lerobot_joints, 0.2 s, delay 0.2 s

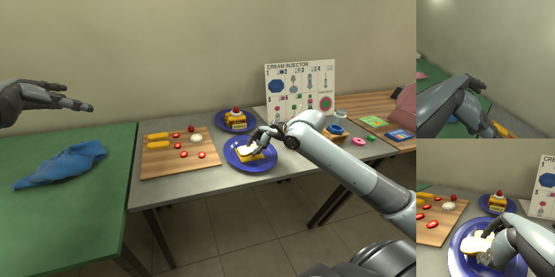R joints -17 63 17 127 63 -63 52, 498 -381 65, 10 46 -88, 94 -34 -7, 16, tips 17 24 123, 25 69 125, 6 44 74, -13 40 66. L joints 48 69 -12 121 -123 70 -75, 573 112 332, 49 -70 -52, -84 -55 -5, 96, tips 17 13 122, 29 -106 123, 6 -107 125, -18 -107 121. Torso joints 587. Base. Head -23 39. Camera 129 -34 503, 71 -31 -63, -40 -92 0
{"right_j1.pos": -17.1, "right_j2.pos": 63.2, "right_j3.pos": 17.1, "right_j4.pos": 126.8, "right_j5.pos": 63.4, "right_j6.pos": -62.7, "right_j7.pos": 52.5, "right_grip.pos": 17, "right_thumb_x.pos": 16.5, "right_thumb_y.pos": 23.8, "right_thumb_z.pos": 123.2, "right_index_x.pos": 25.5, "right_index_y.pos": 68.5, "right_index_z.pos": 125.2, "right_middle_x.pos": 5.6, "right_middle_y.pos": 44.1, "right_middle_z.pos": 74.2, "right_ring_x.pos": -13.1, "right_ring_y.pos": 40.2, "right_ring_z.pos": 66.2, "left_j1.pos": 47.8, "left_j2.pos": 69.2, "left_j3.pos": -12.2, "left_j4.pos": 120.7, "left_j5.pos": -123.2, "left_j6.pos": 69.9, "left_j7.pos": -74.7, "left_grip.pos": 100, "left_thumb_x.pos": 16.8, "left_thumb_y.pos": 12.6, "left_thumb_z.pos": 122.0, "left_index_x.pos": 29.1, "left_index_y.pos": -106.0, "left_index_z.pos": 123.5, "left_middle_x.pos": 5.6, "left_middle_y.pos": -106.9, "left_middle_z.pos": 124.6, "left_ring_x.pos": -18.0, "left_ring_y.pos": -107.0, "left_ring_z.pos": 121.0, "t1.pos": 586.7, "forward.pos": 0.0, "left.pos": 0.0, "turn_left.pos": 0.0, "pan.pos": -23.3, "tilt.pos": 39.1}

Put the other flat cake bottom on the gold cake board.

{"right_j1.pos": -19.7, "right_j2.pos": 62.1, "right_j3.pos": 19.6, "right_j4.pos": 125.7, "right_j5.pos": 65.0, "right_j6.pos": -62.2, "right_j7.pos": 48.8, "right_grip.pos": 16, "right_thumb_x.pos": 16.7, "right_thumb_y.pos": 24.7, "right_thumb_z.pos": 123.0, "right_index_x.pos": 25.6, "right_index_y.pos": 67.9, "right_index_z.pos": 124.3, "right_middle_x.pos": 5.6, "right_middle_y.pos": 44.1, "right_middle_z.pos": 74.3, "right_ring_x.pos": -13.1, "right_ring_y.pos": 40.2, "right_ring_z.pos": 65.9, "left_j1.pos": 47.8, "left_j2.pos": 69.2, "left_j3.pos": -12.2, "left_j4.pos": 120.7, "left_j5.pos": -123.3, "left_j6.pos": 70.0, "left_j7.pos": -74.6, "left_grip.pos": 100, "left_thumb_x.pos": 16.8, "left_thumb_y.pos": 12.6, "left_thumb_z.pos": 122.0, "left_index_x.pos": 29.1, "left_index_y.pos": -105.9, "left_index_z.pos": 123.5, "left_middle_x.pos": 5.6, "left_middle_y.pos": -106.9, "left_middle_z.pos": 124.6, "left_ring_x.pos": -18.0, "left_ring_y.pos": -107.0, "left_ring_z.pos": 121.0, "t1.pos": 586.7, "forward.pos": 0.0, "left.pos": 0.0, "turn_left.pos": 0.0, "pan.pos": -23.3, "tilt.pos": 39.1}
